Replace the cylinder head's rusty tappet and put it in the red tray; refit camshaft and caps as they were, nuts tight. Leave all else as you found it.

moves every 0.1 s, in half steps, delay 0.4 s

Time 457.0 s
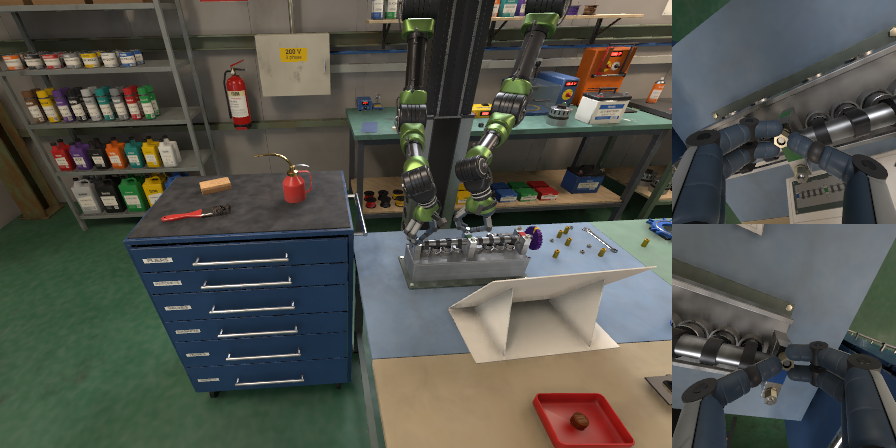C533 R563658465487599490413484453003t500490629i512510631m488510631e565580546 L609659480487599511588516455005t500511629i512490630m488489630e650573547

R502502501507548483500t500509495i500492496m500492496 L503500499485550490500t500492495i500507496m500507496
R502502501506580480500 L504500497482584491500
R502500501506604480500 L502500496482608491500
R503500499507612483500 L501500494482618491500i500508496
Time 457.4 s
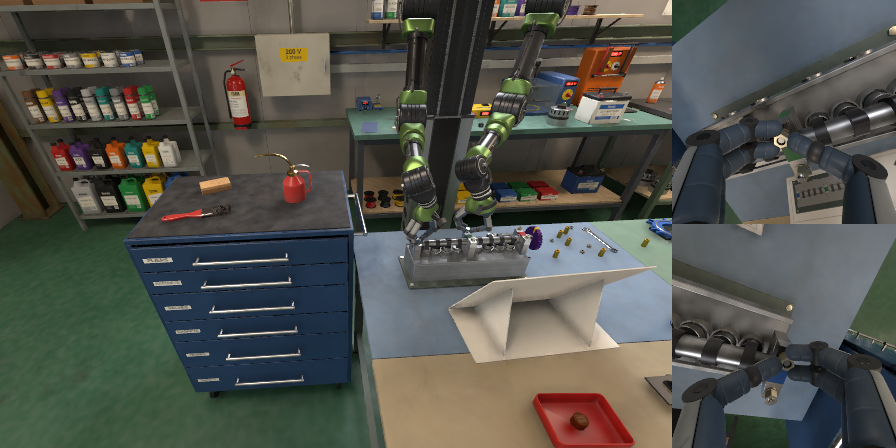C533 R563658465488599491412485454003t500490629i512510631m488510631e565580546 L609659480488599510587515454005t500511628i512490630m488489630e650573547

R503502499505614487500 L499500493488620493500
R503502499502614492500 L498500495492620498500
R500502500499612497500 L498500495496618500500
R500502500498606499500i500492496 L497500496497612501500t500494497i500507497m500507498
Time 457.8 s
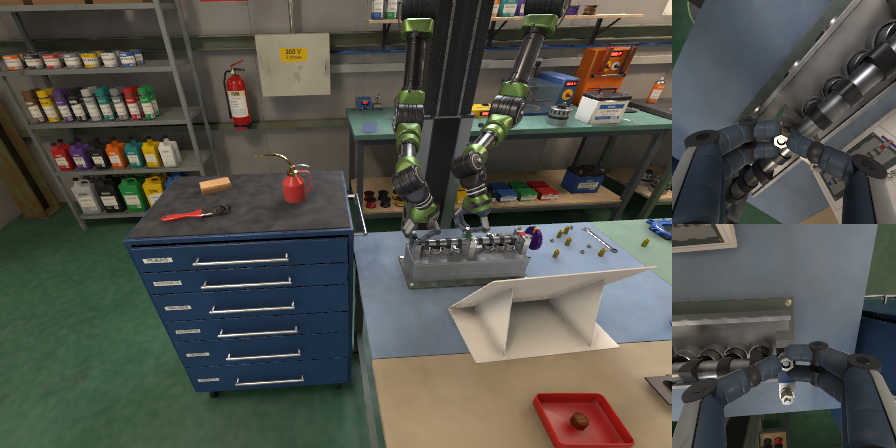C533 R563658465496600498400496498003t500489629i512510631m488510631e563580547 L609659480497600504557505418005t500511628i512489630m488489630e653577554

R500502500498574499500t500506496i500495497m500495497 L498500495497578501500t500498499i500503499m500503499
R502504501498532499500t500500499i500501499m500501499 L498500495496534503500t500501500i500499500m500499500
R502502501499472497500t500494500i500505500m500505499 L502498496497474501500t500502500i500498500m500498500
R503500504499424497500t500494500i500506500m500506500 L503496499497428501500t500504500i500496500m500496500
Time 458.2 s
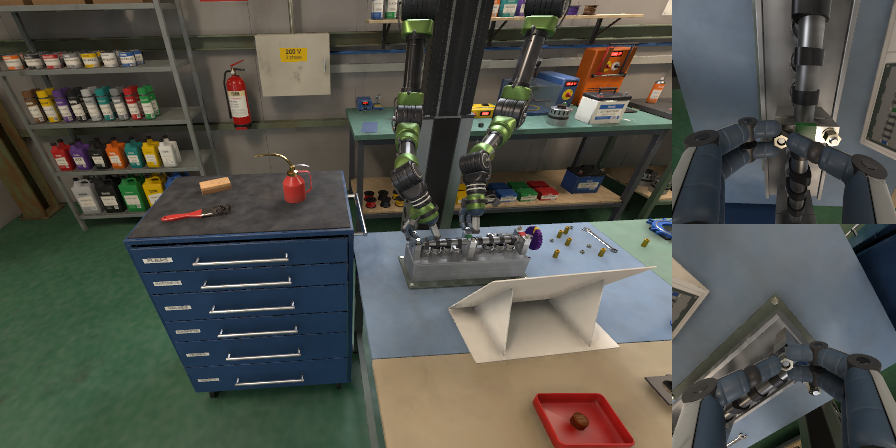C533 R563658465499600501420499560003t500489629i512510631m488510631e564583556 L609659479501600502490502401005t500511628i512489630m488489630e660581562

R503496504499390497500t500494501i500506501m500506501 L504496502498394499500t500504500i500496500
R503494506498372499500i500503500 L505496503498376499500m500497500
R503494506498362499500t500499500m500501500 L506496506498368499500m500499500
R503496506501358498500 L506496506498364499500t500501500
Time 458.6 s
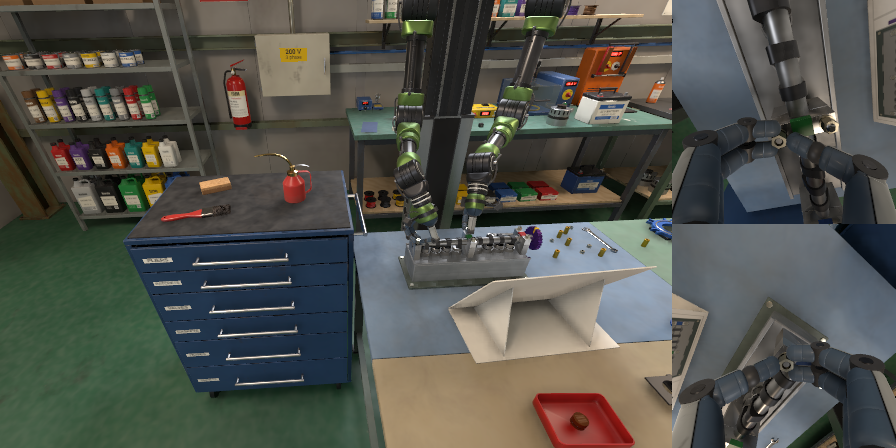C533 R563659465500600501428499570008t500486629i512512630m488512630e566584560 L609659479501600501476501403007t500512628i512488630m488487630e663582563

R503498506503356499500 L505496507498362499500t500501501
R502498505503356499500 L505496507499362497500t500502501
R502498505503356499500t500505500i500495500m500495500 L505498507501362498500t500496501i500505500m500505500
R502500505502356501500 L505500507501362498500
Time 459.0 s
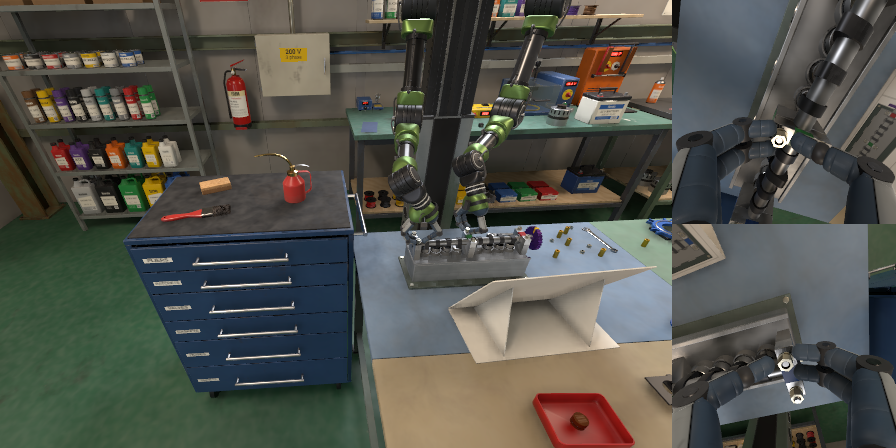C533 R563659465499600499400499501017t500482630i512516630m488516631e563581550 L609659479500600501546501411014t500515628i512484630m488484630e657580559

R502500505502382501500t500505500m500495500 L505500507501388498500i500505500
Rt500505500i500495500m500495500 L503500506504434497500t500495500i500505500m500505500
R503498504502476501500t500505500i500495500m500498500 L503498504503476499500t500499500i500505500m500505500
R503498504502502501500t500505500i500501500m500501500 L504498502503500499500t500501500i500505500
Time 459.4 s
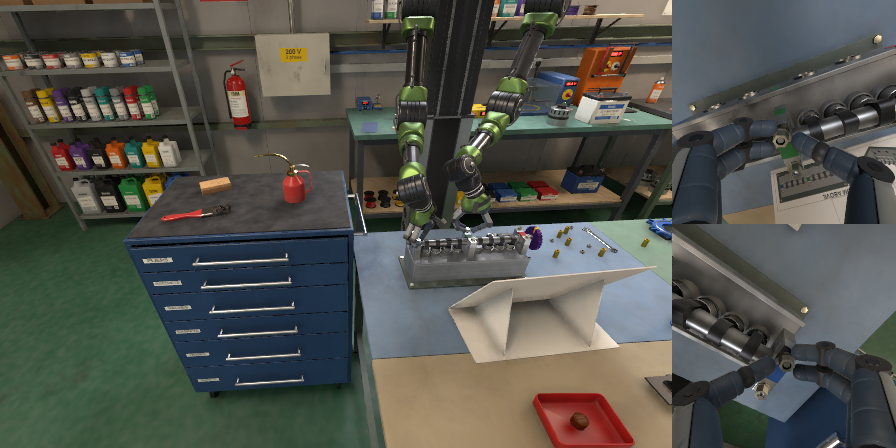C533 R563659466500600499433500425013t500485629i512514630m488514631e562575536 L609659480499600499596500473011t500515629i512486631m488486630e646572548

R503498504502532501500t500501499i500498499m500498499 L505498503502530501500i500505500m500505500
R504498505501576503500t500504496i500495497m500494497 L506500501502572501500i500506499m500506499
R504498502499614502500t500506494i500492496m500492496 L507500499502610501500t500496498i500502498m500502498
R506496501500636500500t500508494m500492496 L505500498500632500500t500492496i500504497m500503497
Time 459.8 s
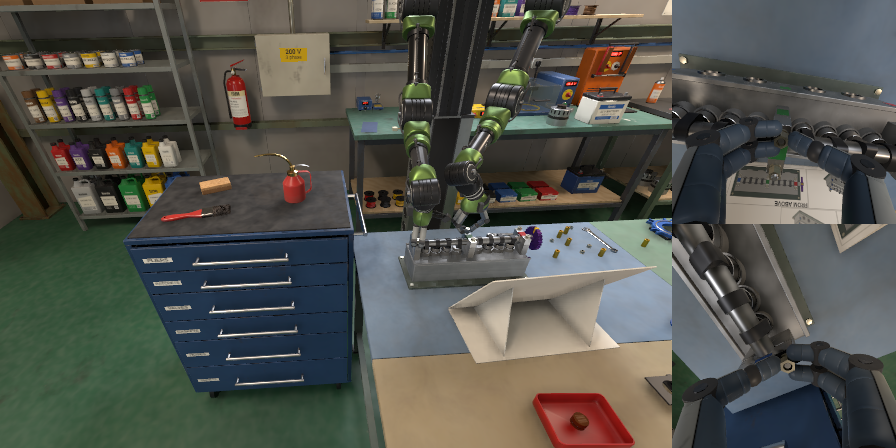C533 R563659466501600500468500405005t500489630i512511631m488511631e565572530 L609659480501600499599499512005t500511630i512490631m488490631e640564538

R504498500501642498500 L506500497500638500500t500489493i500507495m500505495
R504496500501644498500t500508495i500494497 L502500496500640500500
R504498497500644500500i500493497 L500500496500640500500i500509496m500507496
R502498496498644499500 L498500495498640499500m500508496
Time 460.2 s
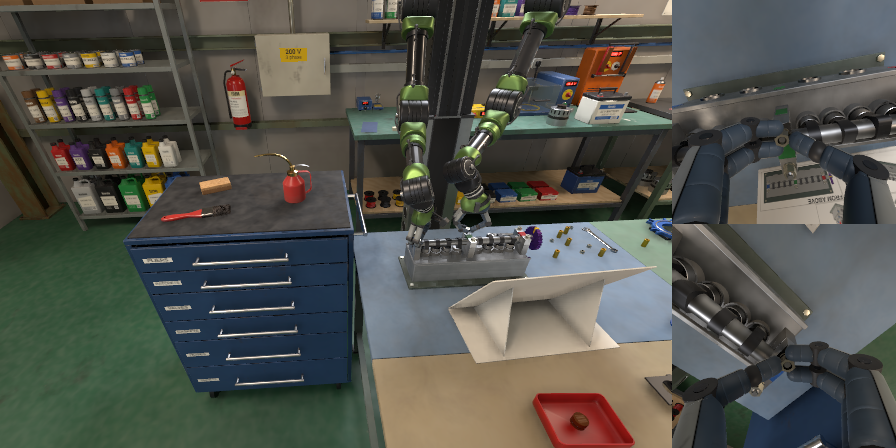C533 R563659466499600500430499429002t500490629i512510630m488509630e563574533 L609659480500600500595500469004t500512630i512490631m488492631e644569545

R499498497498640499500 L499500497497634501500t500492496m500507496
R498500499498632499500 L497502501497626501500
R496500500498616499500 L499502502497612501500
R497500501496578498500 L500502500496576503500
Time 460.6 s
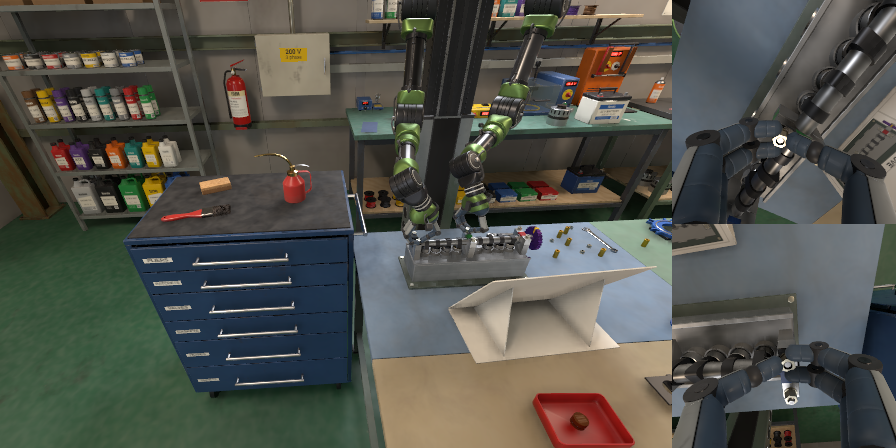C533 R564659465499600501400499505001t500491628i512510630m488507629e562580546 L609659479500600502543502410003t500510628i512490631m488491630e654578556

R497500501496540498500
hold
R498500504 L501500498497504501500
hold
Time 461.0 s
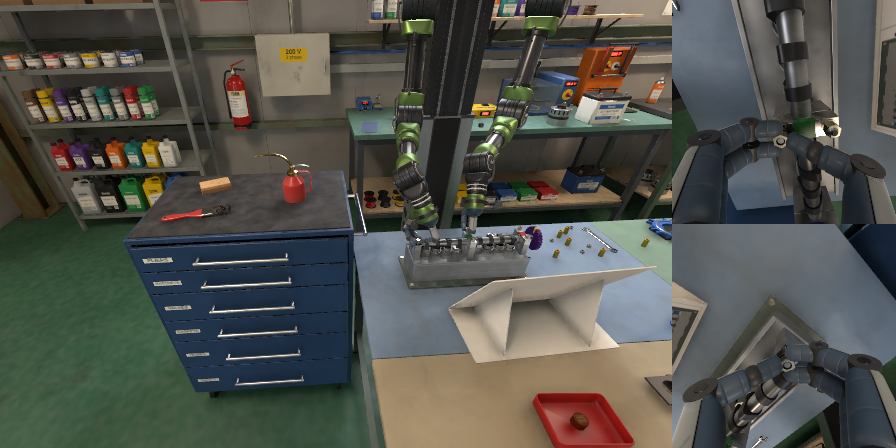C533 R564659465500600501431499572001t500490629i512510630m488507629e565584559 L608659479501600502472502404002t500510629i512490630m488492630e662582563

hold
R499498502500496500500i500494497 L501500498498498499500t500492495i500508496
R502498501500486500500t500504497i500497499m500500499 L504500497500488500500t500496496i500504497m500503497
R501496503500454500500t500497499i500503500m500505501 L503498499500456500500t500503499i500498499m500497499
R503494504500418500500t500493501i500506501m500509502 L504498500500422500500t500507501i500494500m500494500
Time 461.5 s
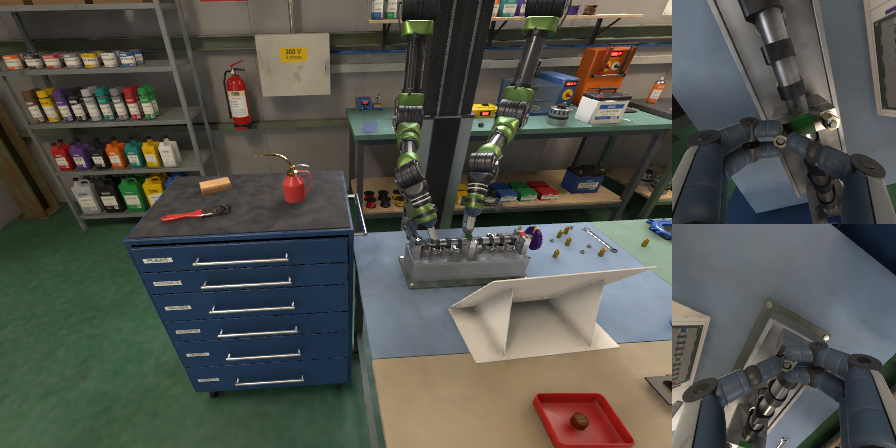C533 R563659465501600500439500579001t500490629i512510630m488507629e566584562 L608659479500600500463500407002t500510629i512490631m488491631e663582564

R502494505500388500500t500493501i500507501m500509502 L504496502498392499500t500508502m500493501
R502494505500370500500t500494501i500506501m500508502 L505494503498376499500i500493501m500493501
R501496507500360500500t500498500i500502500m500503500 L505494507498366499500t500502500i500494501m500494501
R502496505501356498500m500501500 L506494506498362499500i500497500m500498500
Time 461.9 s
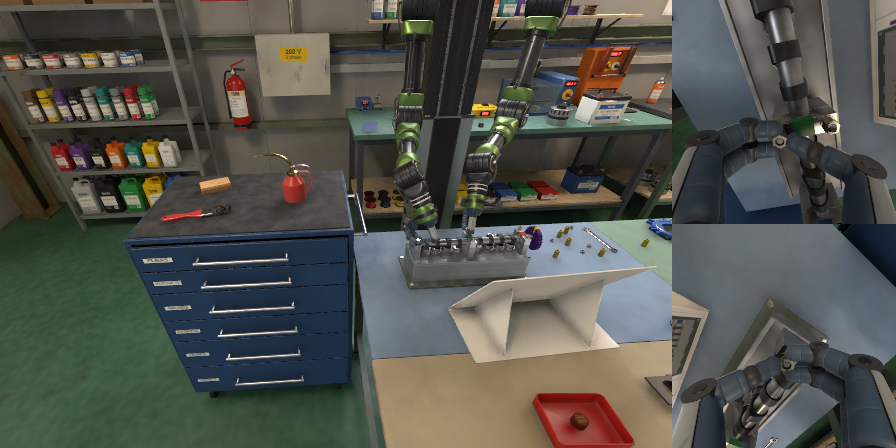C533 R563659465500600500432500573002t500489629i512510630m488508629e566584561 L608659479500600501471501404003t500510628i512490630m488490630e663582563

R502496505501354498500t500501500 L503496506498362499500i500501500
R503496504501356498500i500499500m500499500 L504498505499362497500i500501500m500501500
R503498504503356499500t500505500i500495500m500495500 L503500506501362498500t500495500i500505500m500505500
R503500504503356499500 L505500507501362498500i500505500
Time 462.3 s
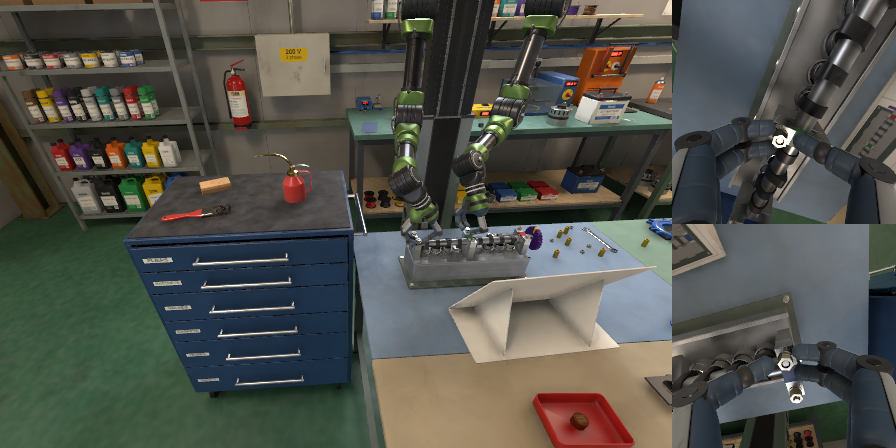C533 R563659466499600500400499500017t500482629i512517631m488517631e563581550 L609659479500600501548501412018t500517629i512483631m488483631e656579559

R502500505503386499500t500505500i500495500m500495500 L505500507501392498500i500505500m500505500
R502500505t500505500i500495500m500495500 L503500506t500495500i500505500m500505500
R502498505502480501500t500505500i500495500m500499500 L502498505503482499500t500495500i500500499m500505500
R503498504501502503500t500501500i500495500 L504498505503502499500t500501500i500499500m500505500
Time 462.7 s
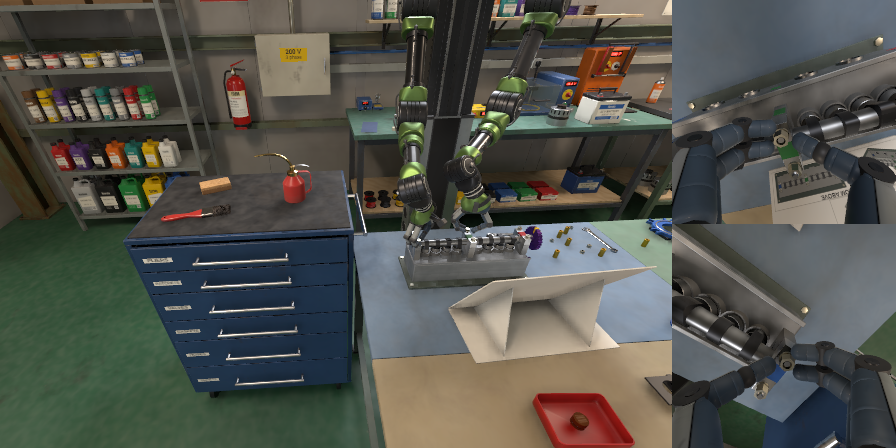C533 R563659466500600499435499424012t500485629i512514631m488514631e562575536 L609659480499600499597500475013t500515629i512485631m488485631e646571547

R504498505501536503500t500499500i500494500m500501500 L505496503502534501500t500498499i500502499m500501499
R505498503501580503500t500501499i500496499m500499499 L504496502502576501500t500495496i500506498m500503497
R505498503500620500500t500505497i500497497m500496498 L504498502502614501500t500492495i500508497m500505496
R504498505500638500500t500509495i500496496m500493497 L503498499500632500500
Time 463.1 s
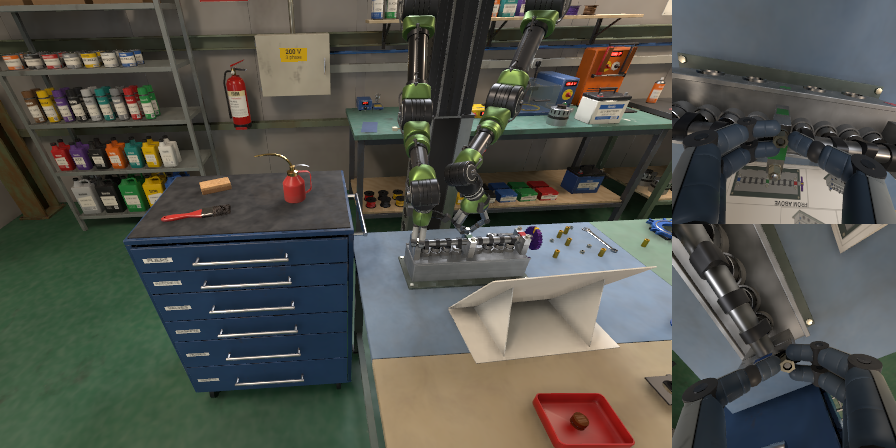C533 R563659466501600500468500405004t500489630i512511631m488512631e564572530 L610659480501600499599499511006t500511630i512488631m488490631e640564538

R503498504500644500500t500511493i500495496m500492496 L501498498500636500500t500493496i500507497m500505497
R502498501500644500500 L501498498500638500500t500493496i500508497
R502498501501646498500i500496498 L499498497498638499500m500506497
R501498498498646499500m500491496 L499498497497638501500i500508496
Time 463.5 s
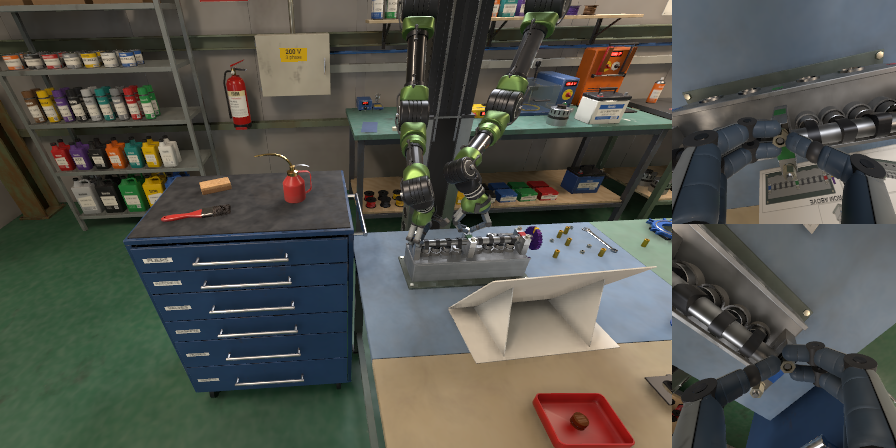C533 R564659466500600500429500430003t500489630i512507630m488512630e563574533 L610659480500600501594500467003t500510628i512489630m488491630e644570545

R500498500498640499500 L498498499497632501500t500493496
R499498502498632499500i500498499 L500498500499626502500
R499498502496612498500t500506497i500499500m500494498 L500498500496606503500t500495498i500506498m500504498
R501498503496570498500t500501499i500499500m500499499 L501498498496566503500t500499499i500501499m500501499
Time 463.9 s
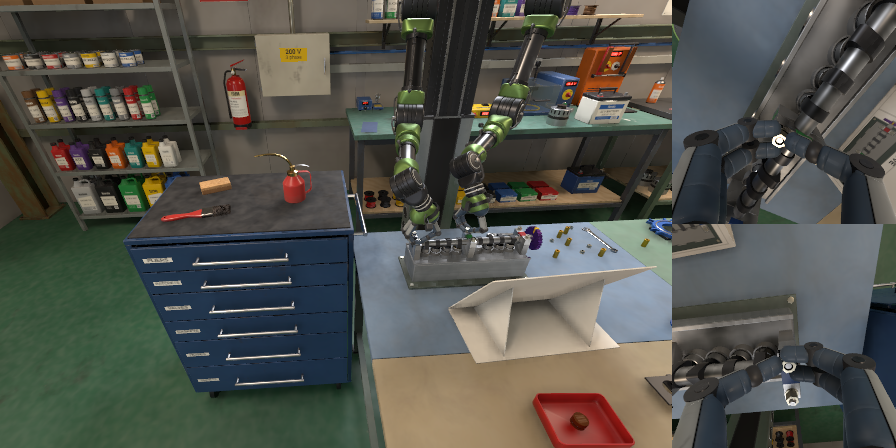C533 R564659465499600501400499507001t500491629i512505629m488512630e563580546 L609659479501600502540501408002t500509628i512489630m488491630e654578557

R503498504496518498500t500499500i500501500m500501500 L503498499496516503500t500501500i500499500m500499500
R503496506498458499500t500498500i500503500m500503500 L504498500499460502500t500503500i500497500m500497500
R503494506500416500500t500497500i500505500m500504500 L505496503499418502500t500504500i500496500m500496500
R504494509500384500500t500495499i500509500m500505500 L507496504499388502500t500504500i500495500m500495500
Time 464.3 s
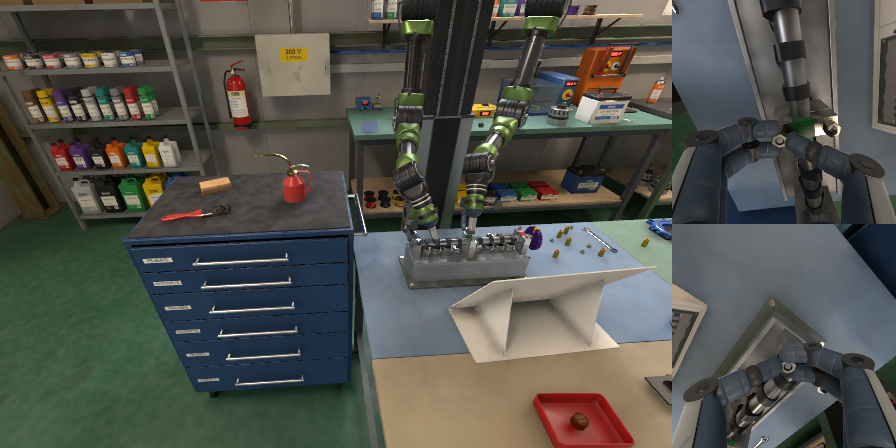C533 R563659464500600501431499572001t500491629i512505629m488512630e565584559 L608659479501600501471502404002t500509629i512489630m488491630e662582563

R504496509500368500500t500495499i500511501 L505494503498372499500t500503500i500496500
R502496508499360497500t500496500i500510502m500501500 L504496505498364499500i500499500
R502496505501358498500i500508502m500499500 L503494504498362499500
R501496503501356498500i500504501 L504496505498362499500t500501500i500501500
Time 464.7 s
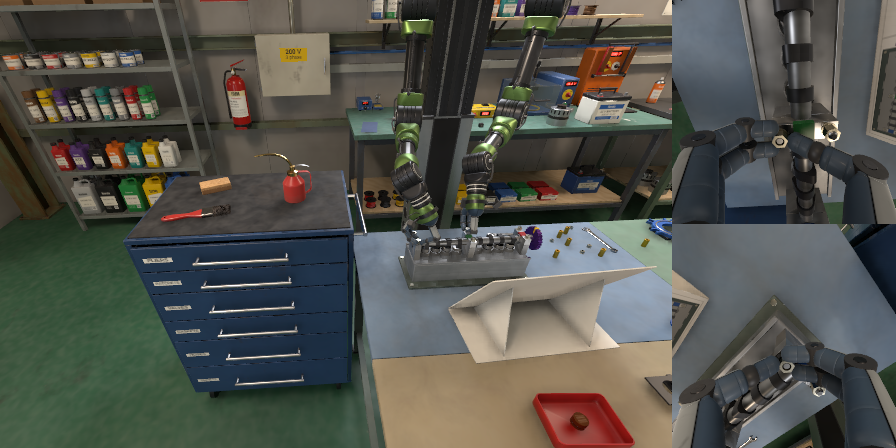C533 R563659465500600501415499553007t500487630i512507629m488515630e565584558 L609659479500600501495501400009t500512629i512486630m488488630e662582563

R501498503501356498500t500502500i500499500m500498500 L504498505499362497500t500498501i500502500m500502500
R503500504503356499500t500505500i500495500m500495500 L503500506501362498500t500496501i500505500m500505500
R503500504502360501500 L503500506503364499500
R503500504502398501500t500505500i500495500m500495500 L503500506503400499500t500495500i500505500m500505500
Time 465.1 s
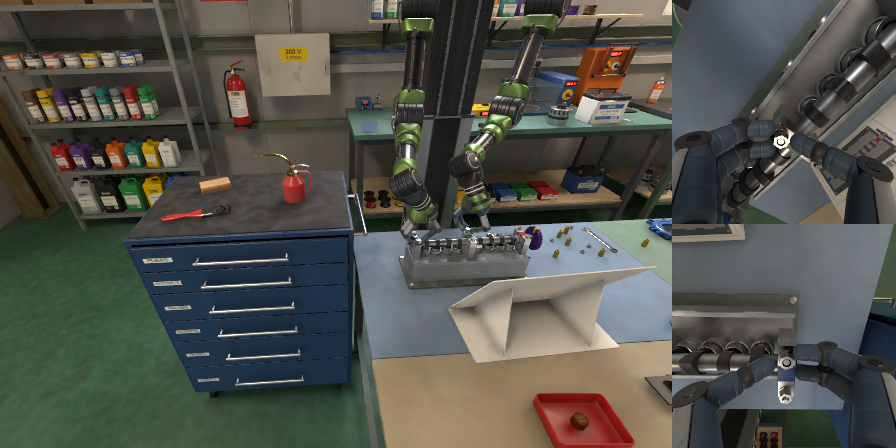C533 R563659466500600500404499474018t500483629i512518630m488517630e562579545 L609659480499600500568500427013t500515629i512484630m488485630e653578556

Rt500505500i500495500m500495500 L502500505503448499500t500500499i500500501m500505500
R501498503502488501500t500505500i500495500m500495500 L502500505503488499500i500499500m500505500
R503498504499508502500t500502500i500495500m500495500 L504498505502508501500t500498499i500501500m500501500
R505498503499546502500t500499500i500495500m500494500 L505498503502542501500t500493497i500503498m500501498
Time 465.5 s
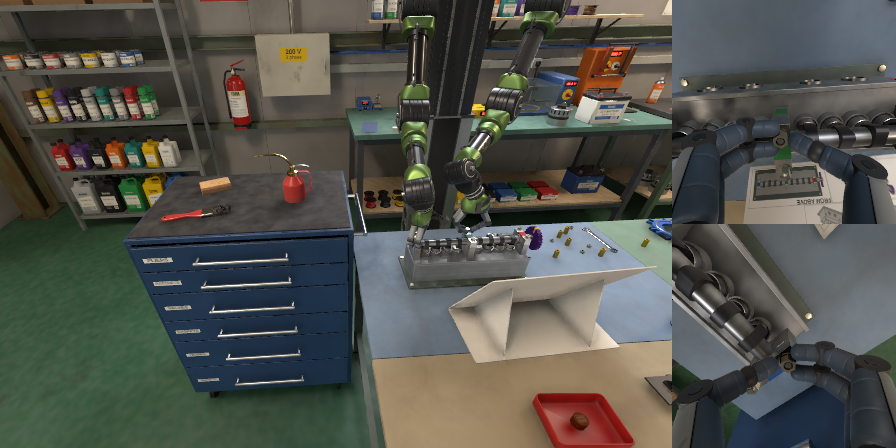C533 R563659466501600500456500410010t500487629i512515631m488513630e563573532 L610659480500600499600500499006t500512630i512487630m488489630e643568543

R505498503499588502500i500494499 L505498503502584501500m500501498
R505500503499624502500i500494499m500494499 L504498502500618500500i500504498m500503498
R507500504500640500500t500503499i500499499m500498499 L503496499500634500500i500505498
R505500503500644500500t500507496i500497497m500496497 L501498498500638500500t500495497
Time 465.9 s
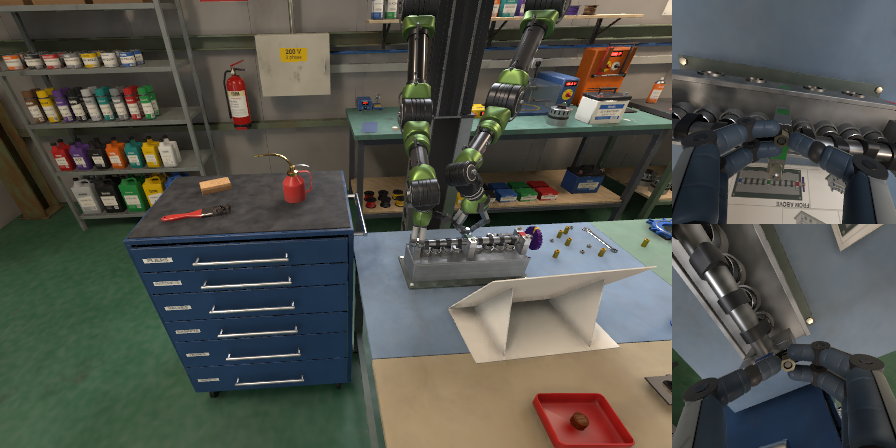C533 R563659466501600500466501406004t500489630i512511631m488510631e564572530 L609659480501600500600499509005t500511629i512488631m488491631e640563538

R505500503501646498500t500510494i500494496m500493496 L499498497500638500500i500506498m500503499
R504500500500646500500t500510493i500492495m500492495 L498498499497638501500
R503500499498646499500 L498498499497638501500t500494496i500507496m500504498
R503500499498640499500 L499500502497632501500
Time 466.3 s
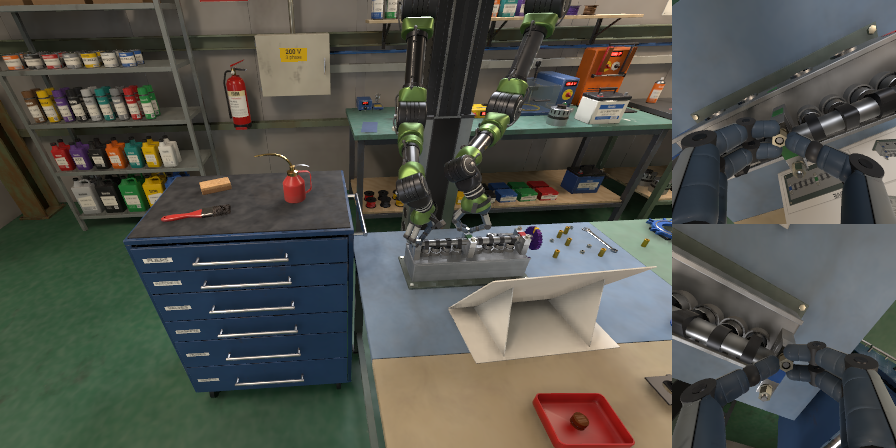C533 R563659465499600500414499449003t500488630i512509631m488509632e562576537 L609659479500600501584500445003t500509629i512487630m488492630e647573549

R500500500496632498500 L500500504499624502500t500493495i500508496m500504498
R499502502496608498500 L501500503498602504500
R501500503496568498500 L504500502496564503500t500492495i500508496
L504500502496528503500
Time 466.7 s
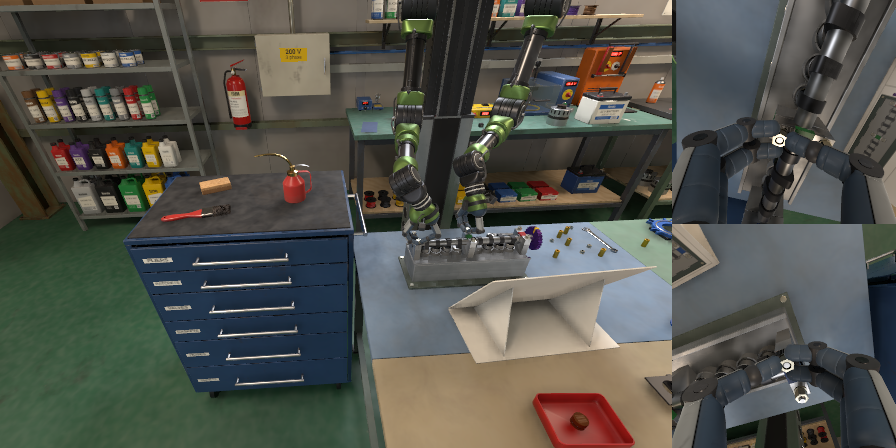C533 R563659465499600501405498531002t500490629i512509631m488509631e563581551 L609659479501600502517501402002t500509629i512488630m488492629e657580559

hold
hold
hold
R504500502498498499500t500509495i500494497m500493497 L505498498500496500500t500495497i500505498m500502499
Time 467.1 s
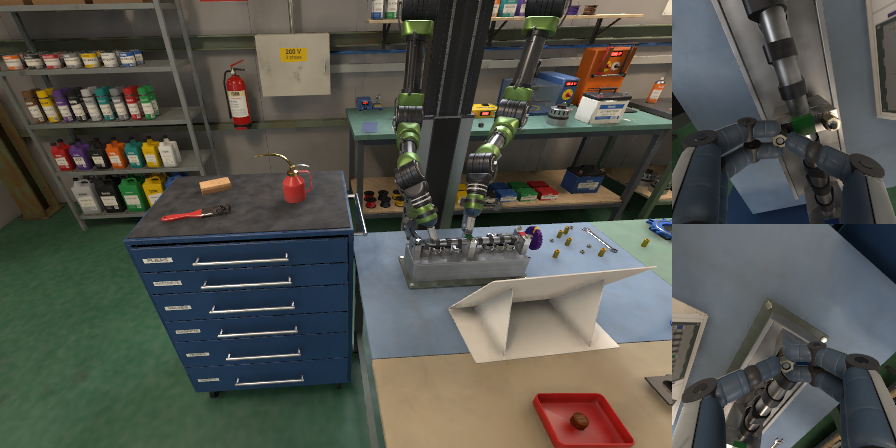C533 R563659465500600501437499577002t500489629i512508630m488508630e566584561 L608659479501600500464501407002t500509629i512488630m488493629e663582563

R504498502498488499500t500503497i500499498m500498498 L505498498500488500500t500499500i500501500m500501500
R503498504500456500500t500496500i500505500m500505500 L505496498500456500500t500501500i500499500m500499500
R504496505500420500500t500494500i500507500m500507500 L506496501500422500500t500503500i500497500m500497500
R503494506500388500500t500494501i500508501m500509501 L508496502499392502500t500504500i500495500m500496500
R503492506499370497500t500495501 L508494502497374501500t500506500i500494500m500494500
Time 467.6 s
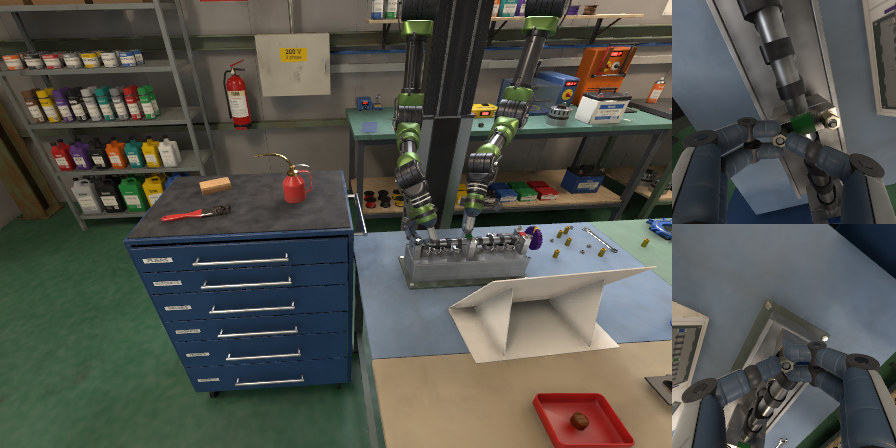C533 R563659465500600501438499578002t500489629i512509630m488509630e566584562 L608659479501600500463500407002t500509629i512488630m488493629e663582564

R503494504499362497500t500498500i500502500m500502500 L507496504498366499500t500506500m500494500
R503496504499358497500 L505496503498362499500i500499500m500494501
R503496504501356498500t500501500 L503496504498362499500t500502500i500502500
R501496503503356499500i500499500m500499500 L503496504498362499500t500499500i500501500m500499501
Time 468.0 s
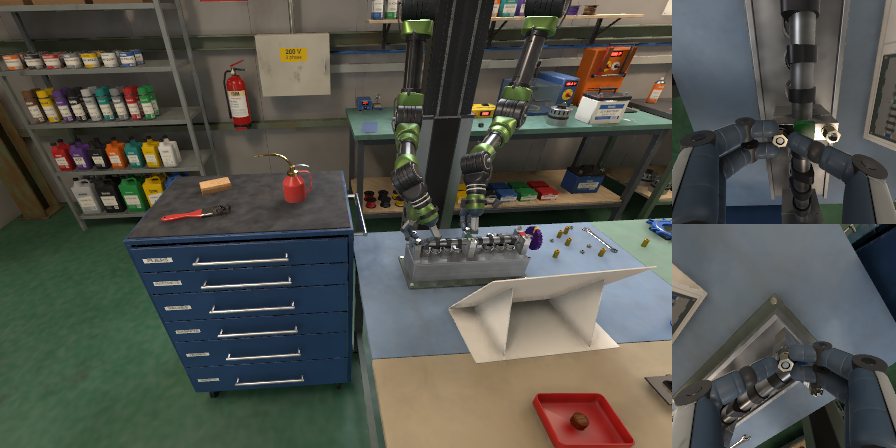C533 R563659465499600501413499549013t500484629i512514630m488514630e564583556 L609659479501600501500501400008t500512629i512486630m488490630e660581562

R501496503503356499500t500505500i500495500m500495500 L502498505501362498500t500495500i500505500m500504500
R501500503502356501500t500505500 L503500506501362498500i500505500m500505500
R503500504502388501500t500505500i500495500m500495500 L503500506501392498500t500495500m500505500
R503500504t500505500i500498500m500495500 L502500505t500495500i500505500m500505500
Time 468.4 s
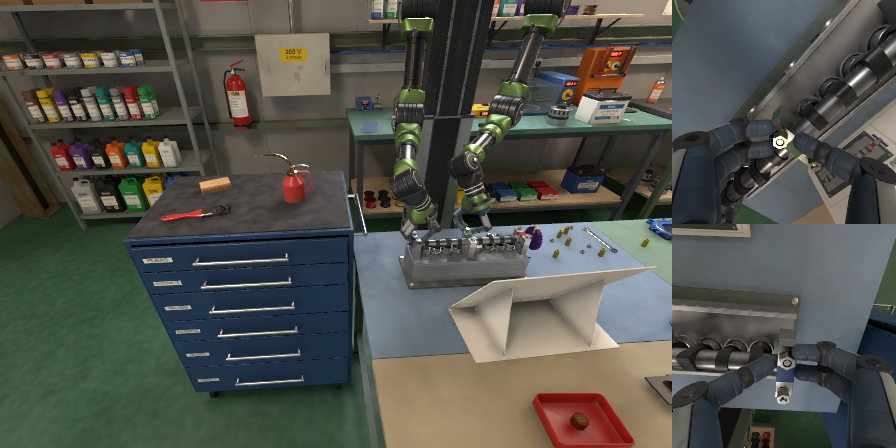C533 R563659466500600499405499468017t500482629i512516631m488516631e562578542 L610659480500600500572500431018t500518629i512483630m488483630e651576554

R503498504502482501500t500505500i500501500m500498500 L500498504502482501500t500495500i500499500m500505500
R503498504500502500500t500505500m500500499 L503498504502502501500t500495500i500499500m500505500
R504498505500536500500t500502498i500497498m500498498 L504496502502534501500t500501500m500505500
R505498503499580502500t500502497i500495498m500496498 L504498502502578501500m500506499
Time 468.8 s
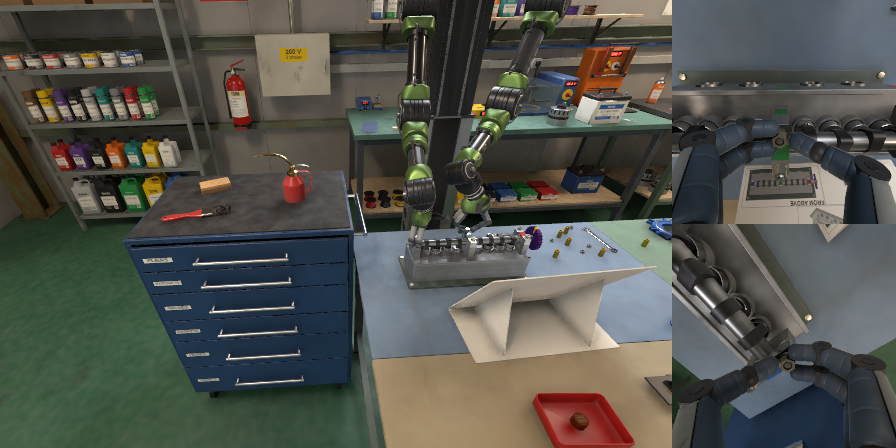C533 R563659466500600500460500408008t500487629i512512631m488512631e564572531 L610659480501600499600499503009t500513629i512487631m488487631e641565540

R504496500500618500500t500502497i500494498m500494498 L502498501502614501500t500499499m500503500
R504496502500636500500t500503498i500496499 L502498501502632501500t500494497i500503499m500501499
R504496502500642500500t500504498 L502498501500636500500t500490495i500506497m500501498
R504496500500644500500t500505497 L500498500499638502500t500489493i500509495m500503497
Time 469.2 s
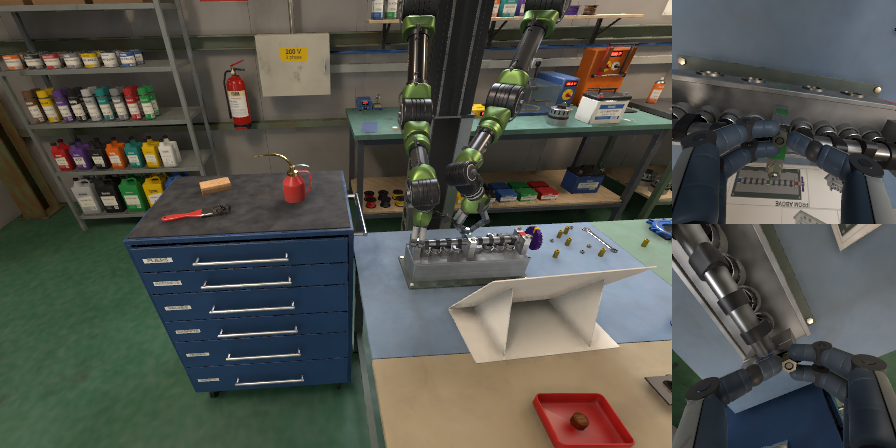C533 R563659466500600500467500406005t500491630i512513631m488512631e564572530 L610659480501600500599499510005t500510630i512487631m488490631e641564539

R503496499500644500500i500496498m500495498 L500498500499640502500m500503498
R503498499498642499500 L497498501499640502500t500491494i500509495
R501498498498638499500t500506496m500494497 L499498502497634501500
R500498500498630499500 L501498503496626503500t500492495
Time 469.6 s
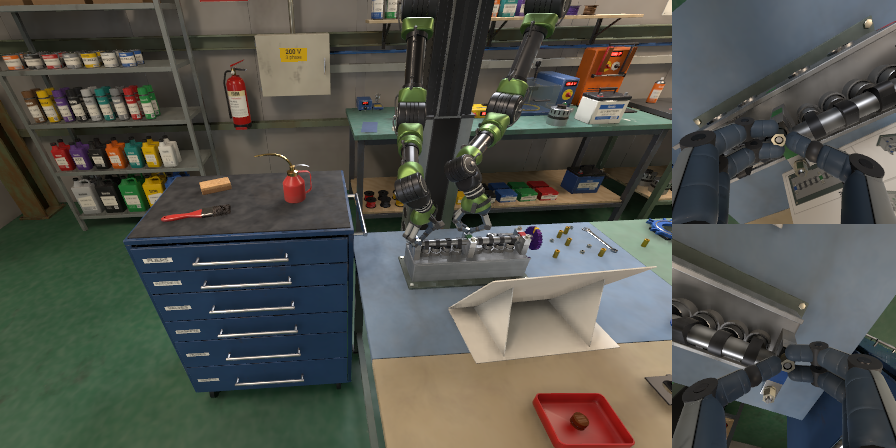C533 R564659465499600500410499456003t500490629i512510630m488510630e562577539 L610659479500600501580500440002t500509629i512486631m488494630e649574551

R500498500497612501500i500495497 L501498503496606503500t500494497i500506497m500501500
R502498501496568500500t500502498i500499499m500498499 L504498502496566503500t500499499i500502499m500501500
R501498503497516501500t500496500i500504500m500503500 L506498501497516501500t500501500i500499500m500499500
R503496504497456501500t500493500i500506500m500506500 L507498504499460502500t500502500i500497500m500497500
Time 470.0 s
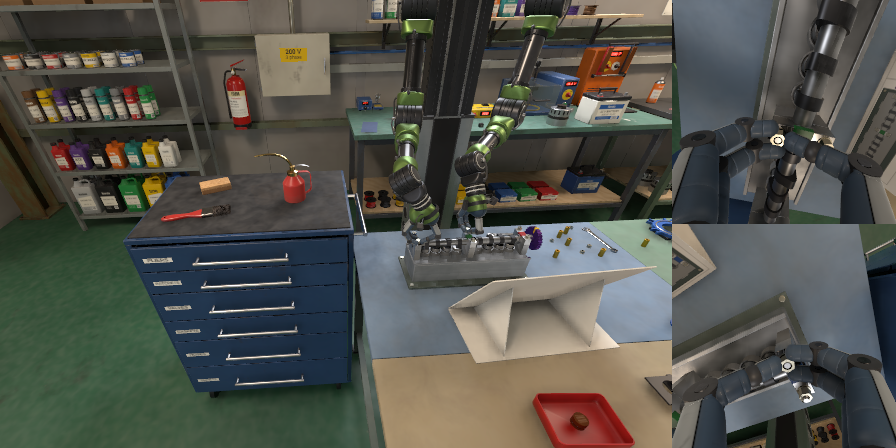C533 R564659465500600502408499538003t500490629i512510630m488510630e564582554 L609659479501600502511502401000t500508629i512486630m488495629e659581560

R502494505499414502500t500493501i500507501m500507501 L507496504499418502500t500503500i500496500m500495500
R503492504497382501500 L507496504499388502500t500506500i500495500m500491501
R502494505500366500500t500498500i500502500m500502500 L508496502498372499500t500506499i500498500m500490501
R502496505501358498500 L505496503498364499500t500505500i500501500m500490502
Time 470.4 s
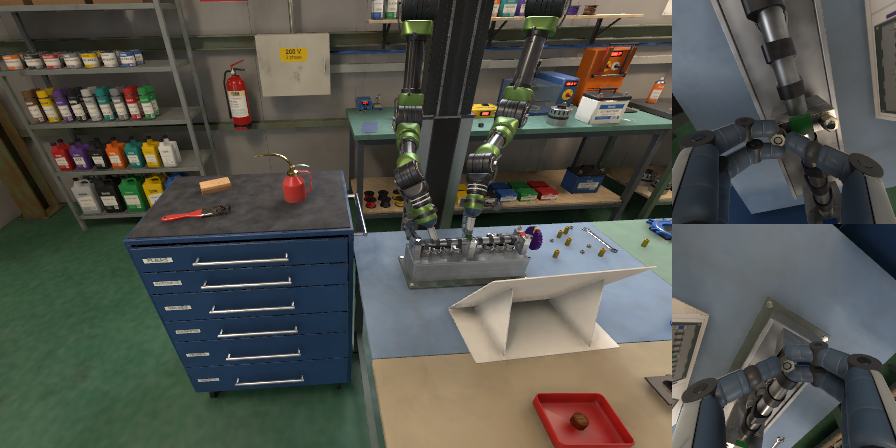C533 R563659465501600501436500576004t500489629i512510630m488510630e566584561 L608659479501600500467501406002t500509629i512486631m488495629e663582563

R500498504501356498500t500501500 L505496503498362499500m500492502
R501498503501356498500 L503496504498362499500i500502500m500494502
R500498504501356498500t500502500i500498500m500498500 L502496505499362497500t500498500i500502500m500501500
R502498505502356501500t500505500i500495500m500495500 L502498505499362497500t500495500i500505500m500505500
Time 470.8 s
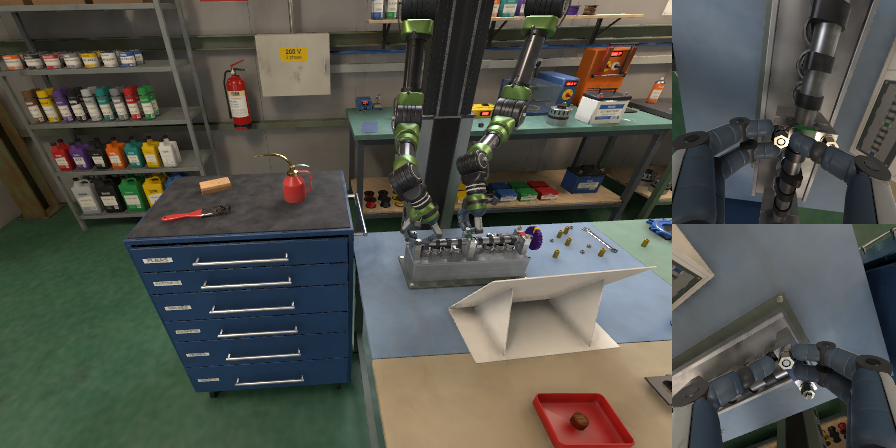C533 R564659465499600500404499527017t500482630i512516631m488516631e563582553 L609659479500600501523501403013t500515629i512482631m488488629e658580560

R502500505502360501500t500505500 L503500506501366498500i500505500
R503500504502396501500t500505500i500495500m500495500 L504500505501402498500t500495500i500505500m500505500
R501500503504446502500t500505500i500498500m500495500 L503498504t500495500i500505500m500505500
R503498504502486501500t500505500i500501500m500495500 L500498504502488501500t500495500i500499500m500505500
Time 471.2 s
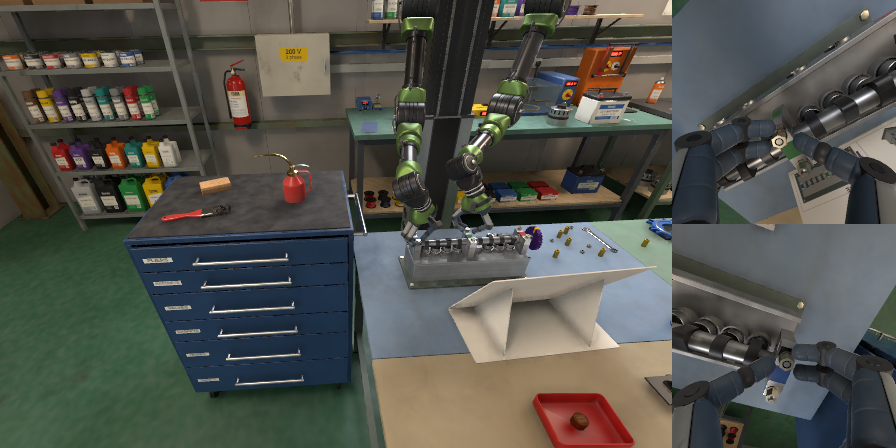C533 R563659466500600499417500445015t500483629i512516630m488516630e562576538 L610659480500600500587500451018t500517629i512484631m488481631e648574550

R503498504501506503500t500499500m500495500 L503498504501508503500t500501500i500499500m500505500
R504498505499544502500t500499499m500494499 L504498502501544503500t500501500m500506500
R505498503499590502500 L504498500502584501500m500506499
R507498504500626500500t500505498i500497499m500498499 L503498499502618501500t500497499i500502499m500501499
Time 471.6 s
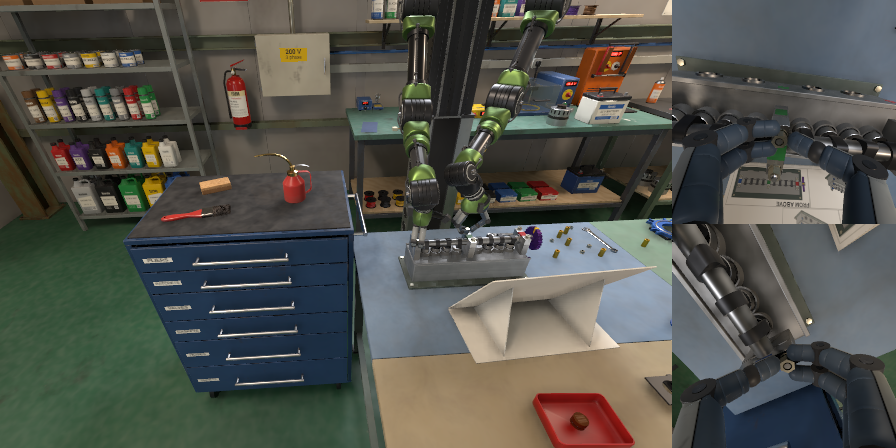C533 R563659466501600500468500405005t500489630i512511630m488511631e564572530 L610659480501600499599499511007t500511629i512488631m488487631e640564538

R507498504500640500500t500509495i500494497m500496497 L502498501500634500500t500494496i500505497m500503497
R505498503501644498500t500512493i500492496m500494495 L502498501500638500500t500491494i500508496m500504496
R504498500500644500500t500510494 L501498498498638499500t500491494i500508496m500505497
R504496497500644500500m500492496 L501498498500638500500
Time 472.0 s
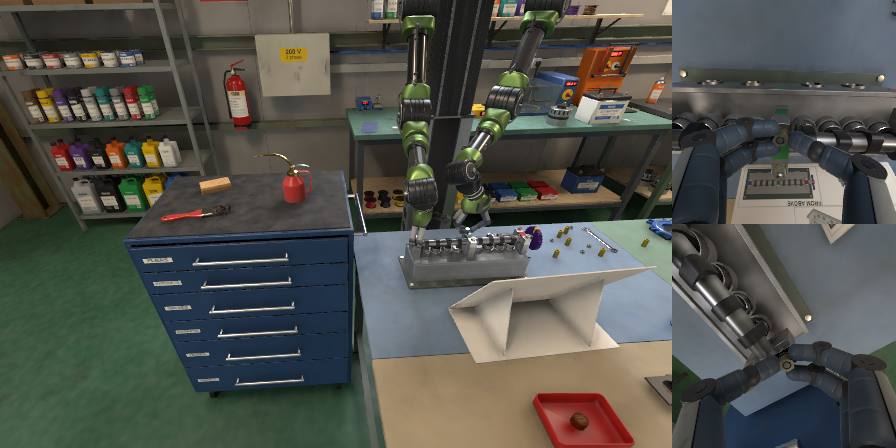C533 R563659466500600500449500414005t500488630i512513631m488508631e564573532 L610659480500600500600500491006t500512630i512486631m488491631e643567542

R502496496498644499500 L500498500499638502500i500508496m500505497
R501498498498640499500 L499500502499632502500t500493496
R497500501496632498500 L502500505496626503500
R497500501496606498500 L503500504496602503500i500508496
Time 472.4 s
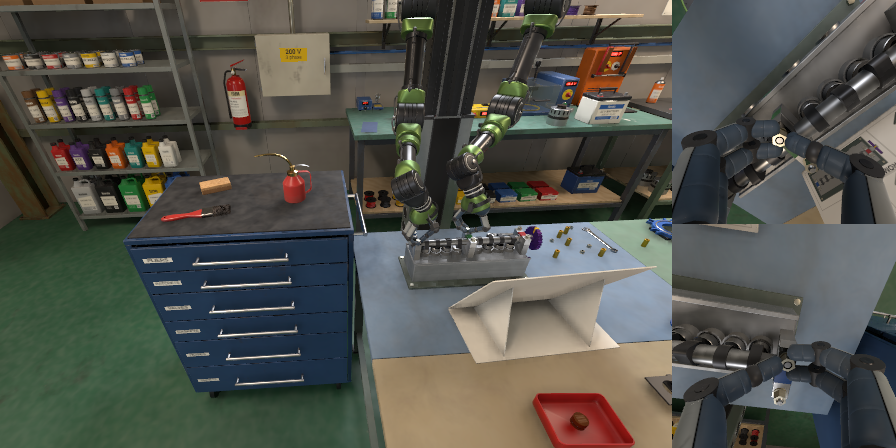C533 R564659465499600501402499480002t500491629i512512630m488508630e562579544 L609659479500600501563501423002t500509628i512487631m488492630e652577555

R499500502496566498500 L505500503496564503500
hold
hold
hold
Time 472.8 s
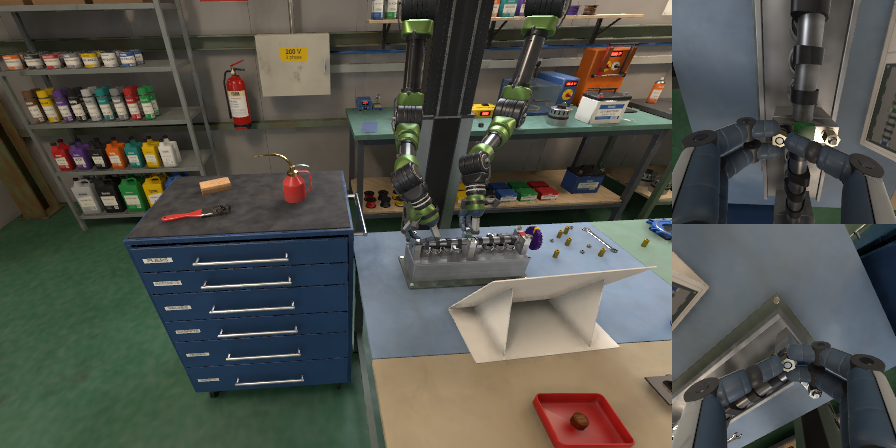C533 R564659465499600501418499558002t500491629i512512630m488508630e565583557 L608659479501600502490502401002t500509628i512488630m488493629e661581562

hold
R501498503500498500500t500505497i500496498m500496498 L505498498500496500500t500496498i500504498m500503499
R501498503500488500500t500501500i500499500m500499500 L506498497500488500500t500499500i500501500m500501500
R500496504500454500500t500499500i500501500m500501500 L507496499500456500500t500501500i500499500m500499500
